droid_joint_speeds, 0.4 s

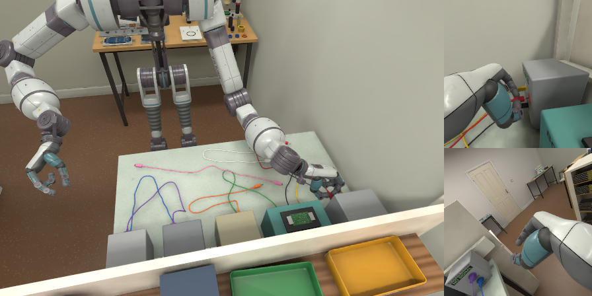R joints -5 60 -7 123 -14 -38 147, 607 -395 161, 74 51 -43, 57 -82 1, 12, tips 22 35 153, 23 80 155, 8 55 93. L joints 38 15 4 80 -42 -78 98, 782 578 84, 44 34 -83, 16 -94 -30, 0, tips 24 -43 133, 28 -70 136, 9 -56 79. Torso joints 536. Base. Camera 1180 28 943, -63 17 -76, 21 98 4

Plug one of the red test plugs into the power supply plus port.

[0.00, 0.00, 0.00, 0.00, 0.00, 0.00, 0.00, 0.90, 0.000, 0.000, 0.000, 0.000, 0.000, 0.000, 0.000, 0.000, 0.000, 0.00, -0.01, -0.01, -0.02, -0.01, 0.01, 0.02, 1.00, 0.000, 0.000, 0.000, 0.002, 0.005, -0.004, 0.000, 0.000, 0.000, 0.000, 0.000, 0.000, 0.000]
